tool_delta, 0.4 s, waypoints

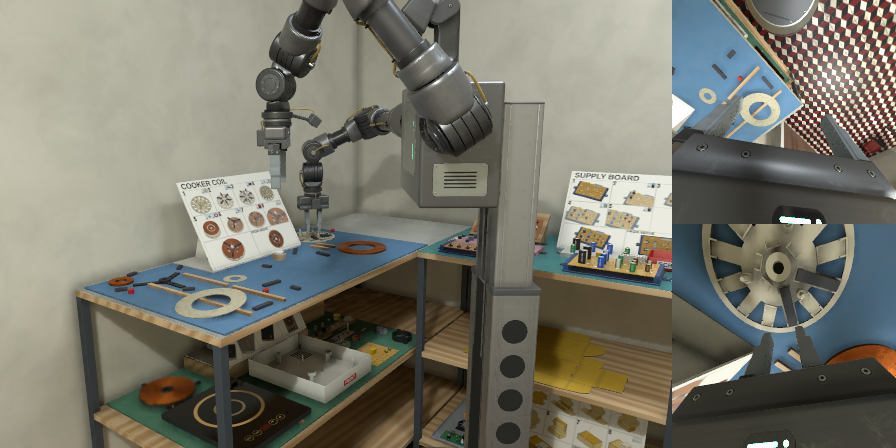R -88 411 1953, 0 100 0, 94 0 34, 32. L -130 143 1202, 0 100 0, 0 0 -100, 110. Base. Camera 1312, 0 20 98, 100 1 0

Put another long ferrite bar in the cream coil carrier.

R374397500500500538500 L500501500500500500500 B500500500
